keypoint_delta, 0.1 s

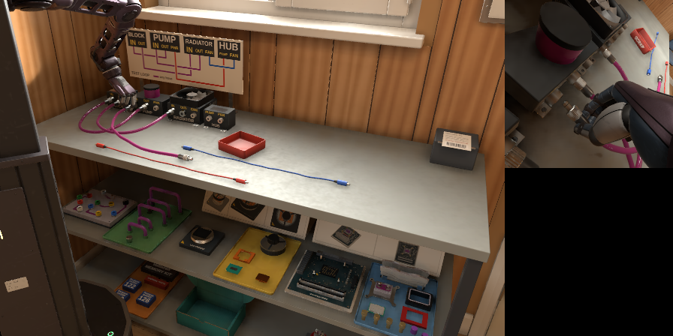R -445 552 1460, -19 98 7, 91 20 -35, 7, tips 17 31 104, 19 52 106, 5 49 105, -8 36 47, -18 35 42. Base. Camera 592, 1 48 88, 100 -2 0

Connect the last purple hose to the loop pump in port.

R500500500505501497494499505t502539475i497477489m499481489r500500500l500500500 B500500500
